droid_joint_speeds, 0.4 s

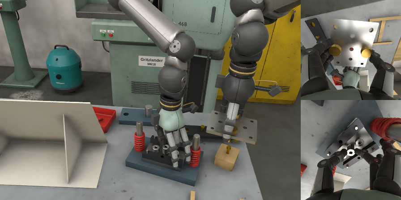R joints 104 -3 -119 69 -67 22 112, 595 29 66, 3 -1 -100, 62 78 1, 16, tips 0 -18 144, 23 77 145, 0 15 145, -23 78 145. L joints 123 27 -124 90 -72 29 -31, 585 195 194, 0 -1 -100, 100 0 0, 89, tips 0 54 145, 23 -52 147, 0 -52 146, -23 -52 147. Torso joints 697. Base. Camera 1183 179 610, -80 -28 -53, -34 94 2

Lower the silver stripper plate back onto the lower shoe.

[-0.04, 0.00, -0.02, -0.02, 0.02, -0.03, 0.00, 0.99, 0.000, 0.000, 0.000, 0.000, 0.000, 0.000, 0.000, 0.000, 0.000, 0.000, 0.000, 0.000, 0.00, 0.00, 0.00, 0.00, 0.00, 0.00, 0.00, 0.41, 0.000, 0.000, 0.000, 0.000, 0.000, 0.000, 0.000, 0.000, 0.000, 0.000, 0.000, 0.000, 0.000, 0.000, 0.000, 0.000]
